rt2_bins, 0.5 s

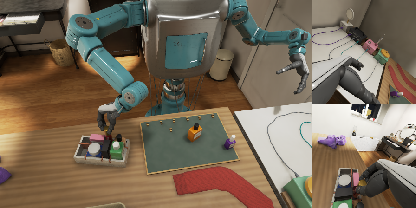R 490 -401 149, 29 -22 -93, -73 -68 -6, 17, tips 15 30 125, 22 60 126, 4 63 126. L 403 401 208, 43 -81 -41, -68 -59 44, 96, tips 15 12 123, 21 -106 124, 4 -106 125. Base. Camera 983 -286 802, -67 11 -74, 16 99 0

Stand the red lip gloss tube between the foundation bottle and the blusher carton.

0 128 128 104 128 128 128 249 128 128 128 128 128 128 128 128 128 128 128 128 128 128 128 0 128 128 128 128 128 128 128 128 128 128 128 128
